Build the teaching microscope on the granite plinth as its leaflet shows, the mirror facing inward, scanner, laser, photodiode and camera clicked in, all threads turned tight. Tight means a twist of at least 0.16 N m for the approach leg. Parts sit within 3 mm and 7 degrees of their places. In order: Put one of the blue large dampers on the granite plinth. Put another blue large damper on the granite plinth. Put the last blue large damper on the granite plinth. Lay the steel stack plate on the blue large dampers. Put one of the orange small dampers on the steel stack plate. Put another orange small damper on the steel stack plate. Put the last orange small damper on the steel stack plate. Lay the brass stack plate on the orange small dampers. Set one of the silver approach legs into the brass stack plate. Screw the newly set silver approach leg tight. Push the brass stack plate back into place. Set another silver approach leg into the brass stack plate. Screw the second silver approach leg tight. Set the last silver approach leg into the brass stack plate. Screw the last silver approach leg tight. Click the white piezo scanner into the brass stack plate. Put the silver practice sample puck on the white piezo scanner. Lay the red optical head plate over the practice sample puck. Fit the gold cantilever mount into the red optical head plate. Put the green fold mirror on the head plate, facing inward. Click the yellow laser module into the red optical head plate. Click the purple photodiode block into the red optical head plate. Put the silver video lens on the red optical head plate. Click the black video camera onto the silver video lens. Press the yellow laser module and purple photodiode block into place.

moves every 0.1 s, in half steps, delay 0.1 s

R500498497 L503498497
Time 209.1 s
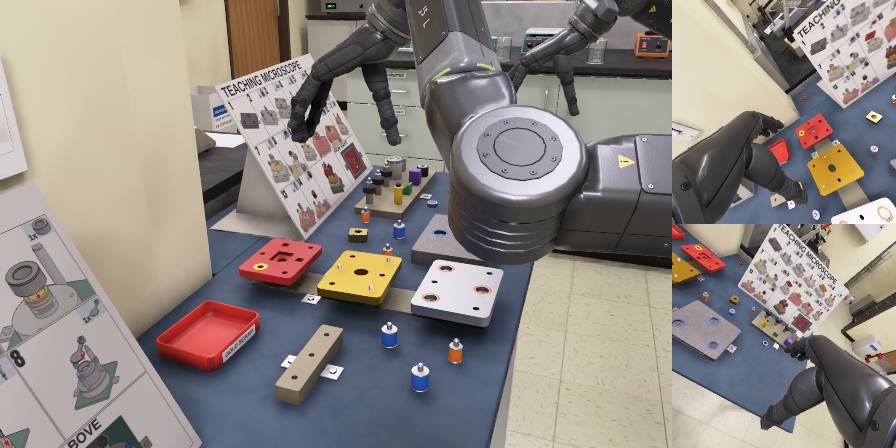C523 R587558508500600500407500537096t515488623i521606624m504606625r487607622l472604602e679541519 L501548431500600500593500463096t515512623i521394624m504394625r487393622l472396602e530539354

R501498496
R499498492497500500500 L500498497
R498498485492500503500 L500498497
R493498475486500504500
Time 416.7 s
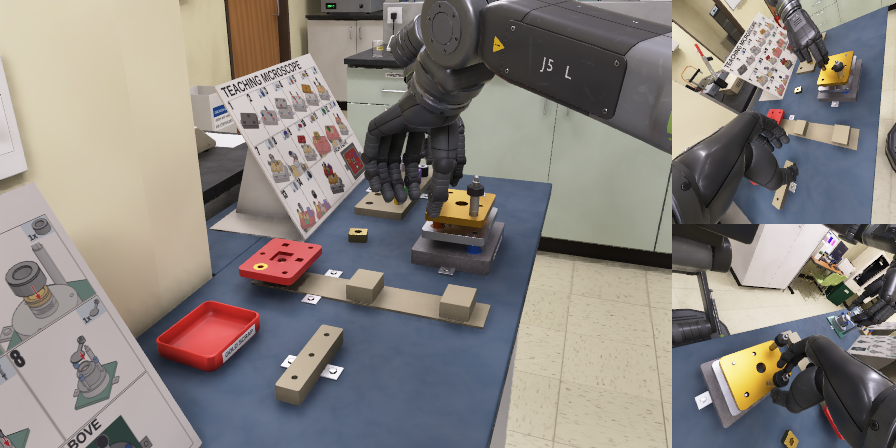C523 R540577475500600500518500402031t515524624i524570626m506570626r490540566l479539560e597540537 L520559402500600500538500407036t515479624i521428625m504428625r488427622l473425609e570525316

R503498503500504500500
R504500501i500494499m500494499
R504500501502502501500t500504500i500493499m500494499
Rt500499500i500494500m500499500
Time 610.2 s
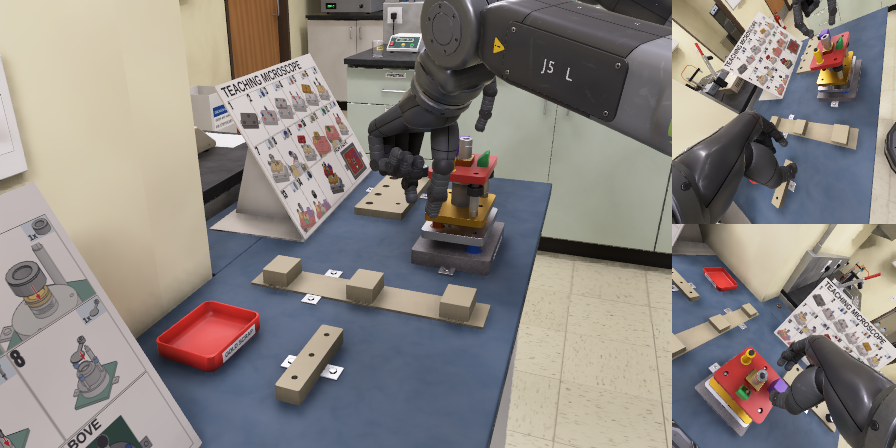C523 R547557481499600495401500512040t515519625i524574626m507574625r490539563l479539557e618505547 L520559401501600500538500407017t515476624i515431626m506457574r490460566l479461560e570525316

R497526601503502500500r500500502e552528540
R498528599l501500502
R498526597r500501501
R500528598r500501501
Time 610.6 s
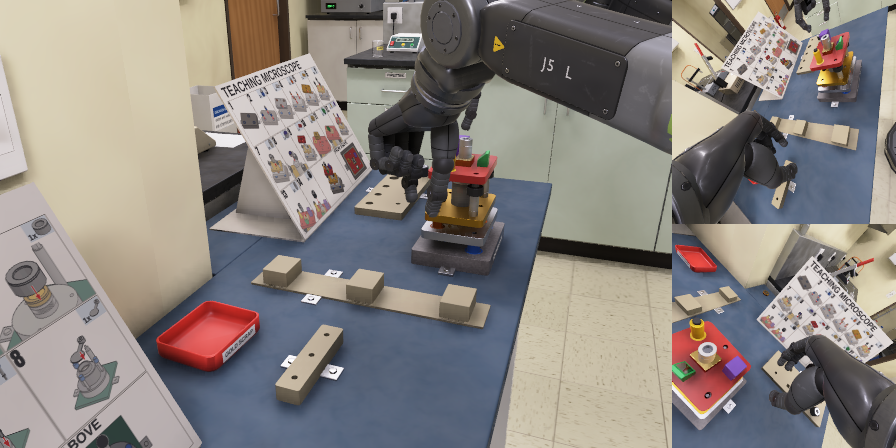C523 R546563503500600497401500513040t515519625i524574626m507575625r490539565l479539559e629512556 L520559402500600500538500407017t515476624i515431626m506457574r490460566l479461560e570525316

R500528601503500500500
R500528598e540526519
R498528597e535522515
R500530598503502500500e535526515
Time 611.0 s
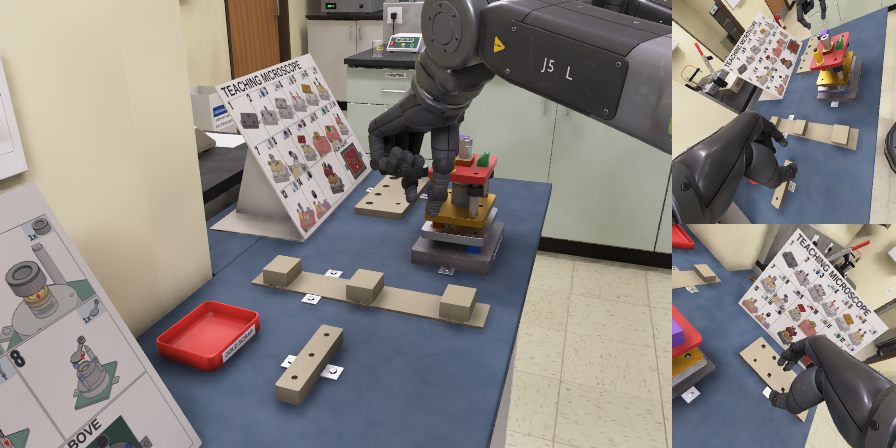C523 R545569524500600498401500512040t515519625i524574626m507575625r490540566l479539559e638519562 L520559402501600500538500407017t515476624i515431626m506457574r490460566l479461560e570525316

R499536595e528524511
R499542592
R499550587502502501500
R498558575
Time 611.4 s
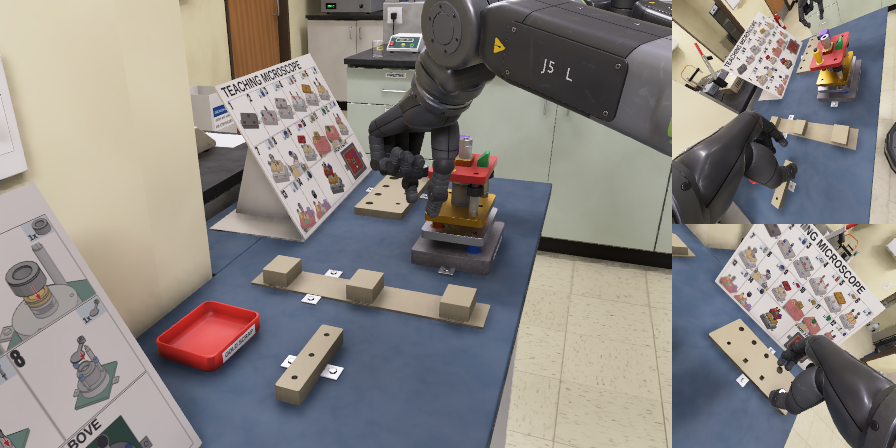C523 R544577545500600499401501513040t515519625i524574626m507575625r490540566l479539559e644524564 L520559402501600500538500407017t515476624i515431626m506457574r490460566l479461560e570525316

R501562557
R501556535503500500500
R501544517
R500530506
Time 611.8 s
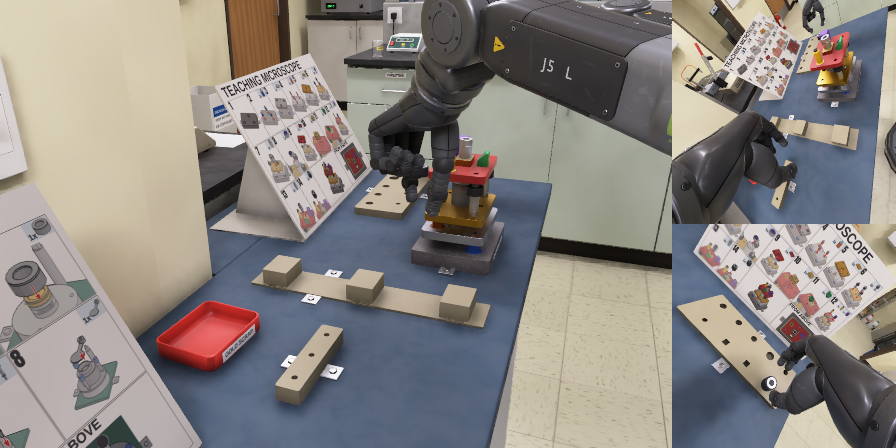C523 R544590557500600500401500514040t515519625i524574626m507575625r490540566l479539559e645530565 L520559402500600500538500407017t515476624i515431626m506457574r490460566l479461560e570525316

R502514501
R501504498
hold
hold
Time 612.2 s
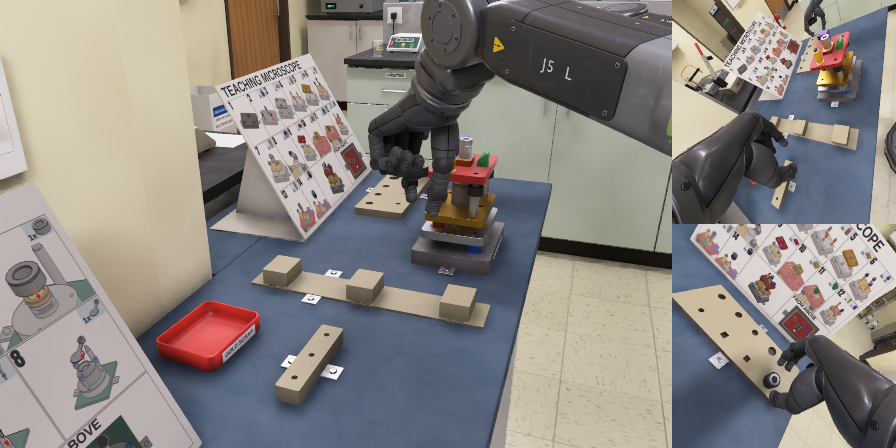C523 R544595558500600500401500514040t515519625i524574626m507575625r490540566l479539559e644532565 L520559402500600500538500407017t515476624i515431626m506457574r490460566l479461560e570525316

hold
hold
R501496498
R500496497e498492499
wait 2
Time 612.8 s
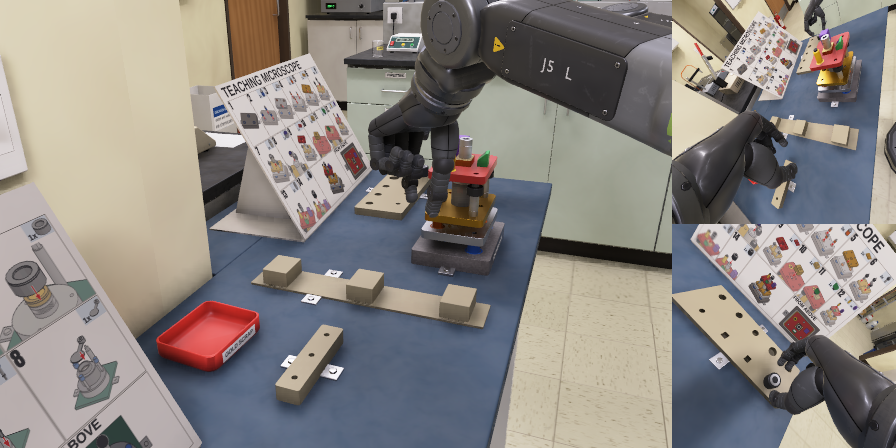C523 R544595558500600500401500514040t515519625i524574626m507575625r490540566l479539559e644532565 L520559402501600500538500407017t515476624i515431626m506457574r490460566l479461560e570525316

hold
hold
R503516500
R503532500
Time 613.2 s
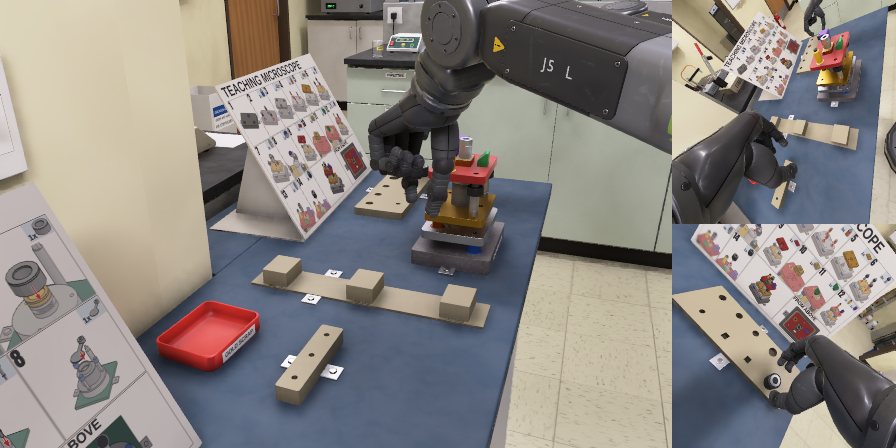C523 R544594558500600500401500514040t515519625i524574626m507575625r490540566l479539559e644531565 L520559402501600500538500407017t515476624i515431626m506457574r490460566l479461560e570525316

R502532501
R502520501
R503508500
hold
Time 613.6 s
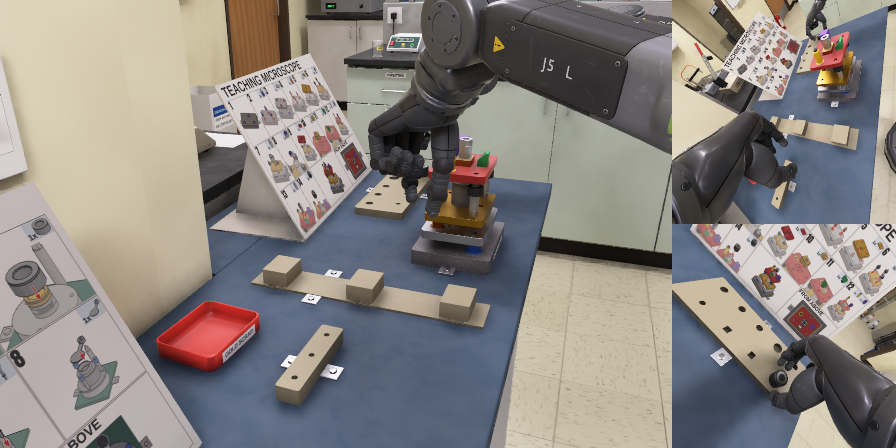C523 R544600558500600500401500514040t515519625i524574626m507575625r490540566l479539559e643533565 L520559402500600500538500407017t515476624i515431626m506457574r490460566l479461560e570525316

hold
hold
R500500500t500506500i500493500m500495500
R500502500
Rt500506500i500493500m500495500
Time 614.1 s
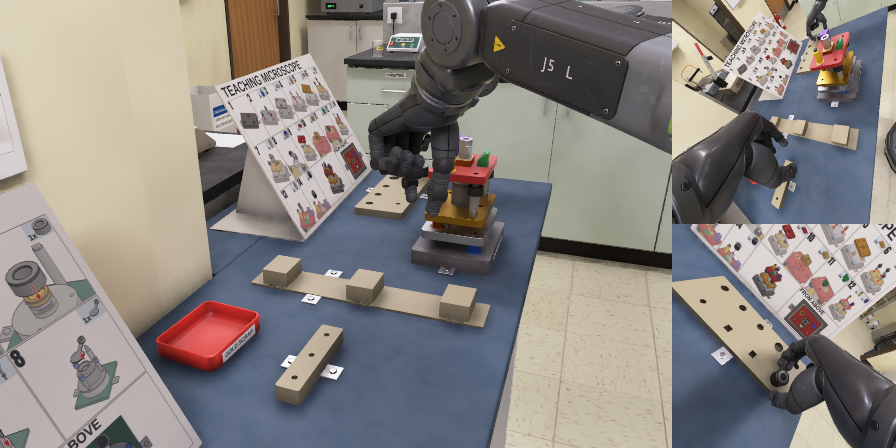C523 R544601558500600500401500514038t515520625i524573626m507574625r490540566l479539559e643534565 L520559402500600500538500407017t515476624i515431626m506457574r490460566l479461560e570525316

Rt500506500i500493500m500495500
Rt500506500i500493500m500495500
Rt500506500i500493500m500494500
Rt500500499i500497499m500494500
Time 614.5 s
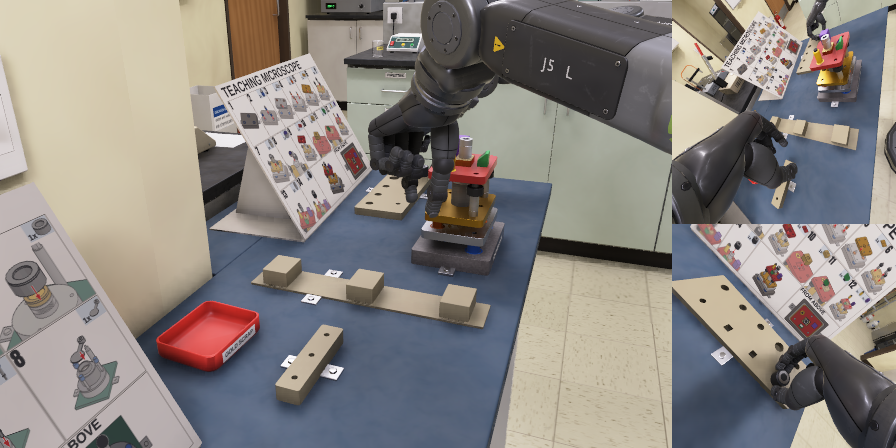C523 R544601558500600500401500514023t515528625i524564626m507567626r490540566l479539559e643534565 L520559402500600500538500407017t515476624i515431626m506457574r490460566l479461560e570525316

R500496500t500500499m500494500
R501486498t500506498i499494498m499499499
R503470497t501512498i499493499m499499499r500500499l500500499
R502450489r500500497l500500497
